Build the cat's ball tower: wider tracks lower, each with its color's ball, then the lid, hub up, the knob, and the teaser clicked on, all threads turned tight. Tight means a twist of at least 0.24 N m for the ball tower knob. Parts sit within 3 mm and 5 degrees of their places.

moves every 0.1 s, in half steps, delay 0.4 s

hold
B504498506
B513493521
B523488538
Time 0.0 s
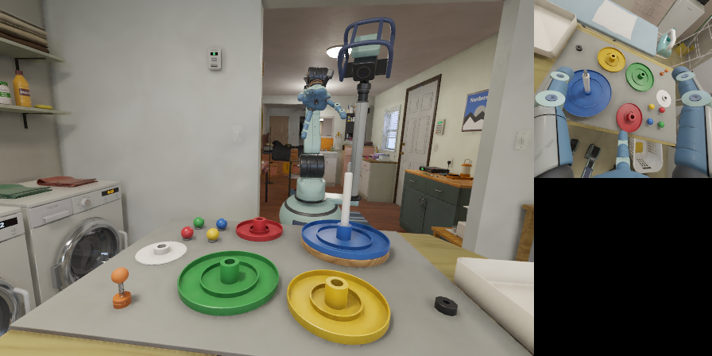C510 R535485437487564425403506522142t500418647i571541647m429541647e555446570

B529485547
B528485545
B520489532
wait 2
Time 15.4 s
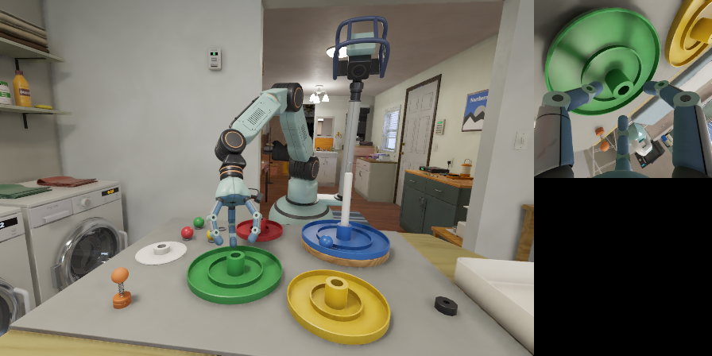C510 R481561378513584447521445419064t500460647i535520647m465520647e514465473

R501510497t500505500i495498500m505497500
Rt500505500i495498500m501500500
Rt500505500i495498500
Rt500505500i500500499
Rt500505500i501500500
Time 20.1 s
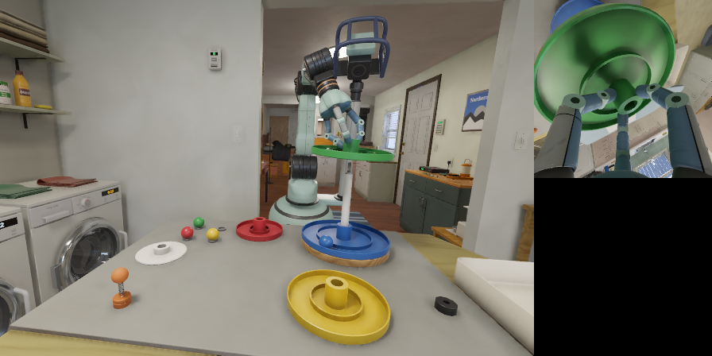C510 R554502414531589466559454434036t500481646i525514646m475514646e540441522

R498544501
R500542500
R500536500
R500540500
R500548500
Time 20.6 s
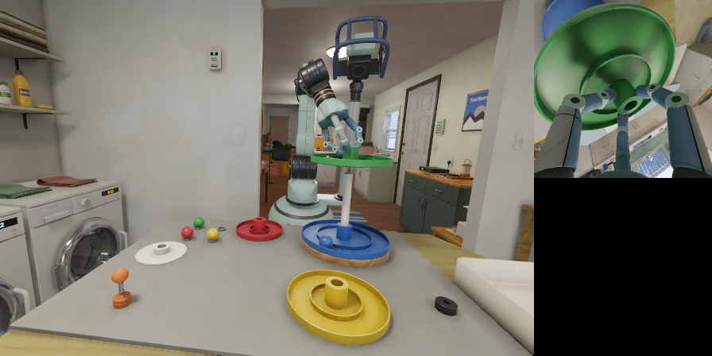C510 R554509414534586462557448436036t500481646i525514646m475514646e541441523

R500560500
R500574500
R500580500
R500578500
R500576500
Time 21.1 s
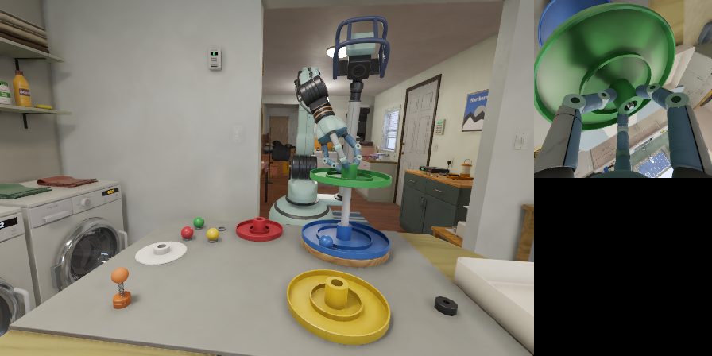C510 R554521414534586462557449436036t500481646i525514646m475514646e540441520

R500576500t499505498
R500564500
R500546500
R501532502m513496495
R500520500
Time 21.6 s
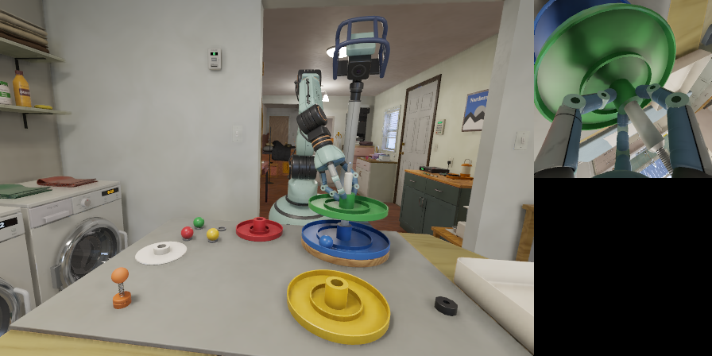C510 R554543414534586462557448436036t500481646i525514646m475514646e540443512

R500508500m513496496
hold
hold
Rt500502499i494498498m506498498
R500498500t500499500i499500500m501500500
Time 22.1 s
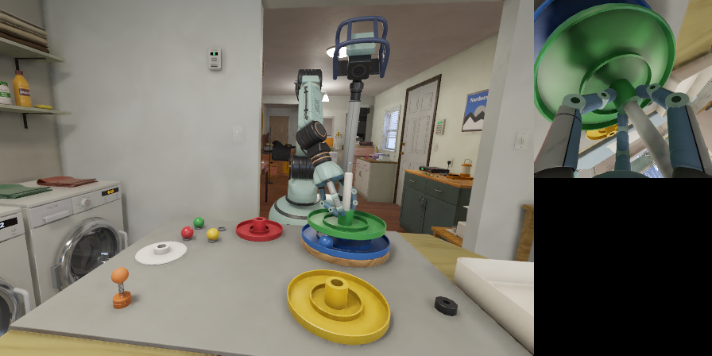C510 R554553414534586462557449436036t500481646i525514646m475514646e539444505

Rt500498500i502501500m498501500
Rt500496500i503502500m497502500
Rt500487500i507505500m493505500
Ri507505500m493505500
Ri502502500m498502500
R497496503t500492500i502501500m498501500
R491488510t500494501
R477480523
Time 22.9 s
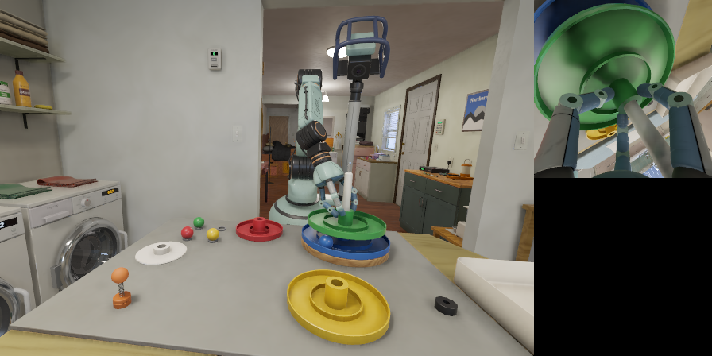C510 R554553414534586462557448436045t500475646i529516646m471516646e539444505

R453476547
R427478553497502503500
R409480535494504507500
R397482514494504511500
R393482505493504514500
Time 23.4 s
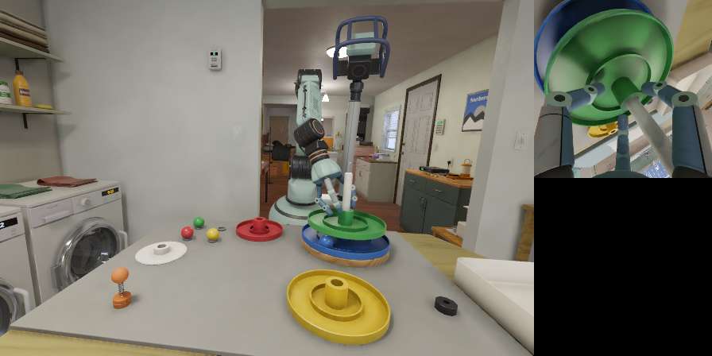C510 R551550416534586461557448436061t500461647i534519646m467519647e539443508

R391480506494504516500
R392478508494504516500
R391480510494504516500
R391482510495504518500
R393486514496504517500
